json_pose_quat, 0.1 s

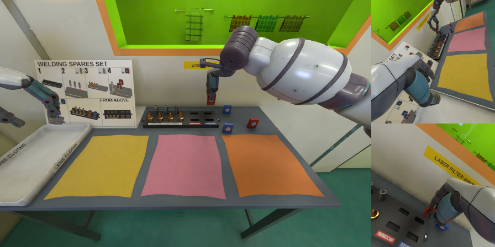R 814 -121 123, 8 1 -100, 100 5 8, 9, tips 22 42 153, 30 71 154, 6 72 154. L 567 447 181, 0 0 -100, -66 75 0, 50, tips 21 -23 153, 30 -93 155, 5 -93 154. Base. Head 0 40. Camera 274 0 400, 77 0 -64, 0 -100 0
{"right": {"position": [0.814, -0.121, 0.123], "rotation": [0.027, 0.690, 0.722, 0.033], "gripper": 0.009, "thumb": [0.022, 0.042, 0.153], "index": [0.030, 0.071, 0.154], "middle": [0.006, 0.072, 0.154]}, "left": {"position": [0.567, 0.447, 0.181], "rotation": [0.002, 0.353, -0.936, -0.002], "gripper": 0.050, "thumb": [0.021, -0.023, 0.153], "index": [0.030, -0.093, 0.155], "middle": [0.005, -0.093, 0.154]}, "base": [0.000, 0.000, 0.000], "head": [0.002, 0.700]}

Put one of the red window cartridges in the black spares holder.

{"right": {"position": [0.808, -0.070, 0.123], "rotation": [0.027, 0.703, 0.710, 0.032], "gripper": 0.000, "thumb": [0.022, 0.053, 0.149], "index": [0.030, 0.064, 0.152], "middle": [0.006, 0.067, 0.152]}, "left": {"position": [0.567, 0.447, 0.182], "rotation": [0.002, 0.353, -0.936, -0.001]}}
